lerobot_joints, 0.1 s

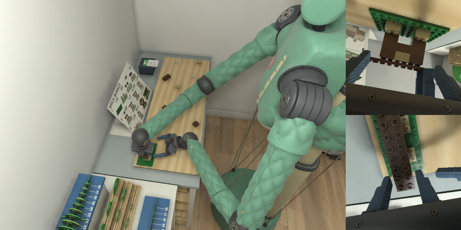R joints 39 0 -66 75 29 -98 -35, 700 195 872, 5 -14 -99, -99 -10 -4, 42. L joints 8 32 -54 109 -34 -64 77, 641 128 865, 87 9 -49, -11 99 0, 110. Torso joints 945. Base. Camera 358 891 2112, 16 -62 -77, -97 -23 -1
{"right_j1.pos": 39.5, "right_j2.pos": 0.2, "right_j3.pos": -65.7, "right_j4.pos": 75.2, "right_j5.pos": 28.8, "right_j6.pos": -98.1, "right_j7.pos": -34.5, "right_grip.pos": 38, "left_j1.pos": 7.7, "left_j2.pos": 32.1, "left_j3.pos": -53.5, "left_j4.pos": 109.3, "left_j5.pos": -33.7, "left_j6.pos": -63.6, "left_j7.pos": 77.5, "left_grip.pos": 100, "t1.pos": 945.3, "forward.pos": 0.0, "left.pos": 0.0, "turn_left.pos": 0.0}

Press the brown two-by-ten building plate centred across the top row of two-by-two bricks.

{"right_j1.pos": 38.5, "right_j2.pos": 3.6, "right_j3.pos": -63.5, "right_j4.pos": 79.5, "right_j5.pos": 30.8, "right_j6.pos": -97.2, "right_j7.pos": -35.6, "right_grip.pos": 29, "left_j1.pos": 7.8, "left_j2.pos": 32.1, "left_j3.pos": -53.6, "left_j4.pos": 109.3, "left_j5.pos": -33.7, "left_j6.pos": -63.6, "left_j7.pos": 77.4, "left_grip.pos": 100, "t1.pos": 945.3, "forward.pos": 0.0, "left.pos": 0.2, "turn_left.pos": 0.0}
